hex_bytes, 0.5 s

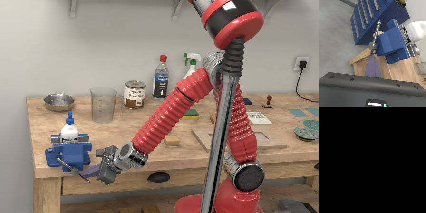R -172 970 1565, -62 63 47, 12 -52 85, 0. Camera 999, 4 39 92, 99 -11 0

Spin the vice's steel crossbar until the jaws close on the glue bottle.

B3561CA71800800800FFF
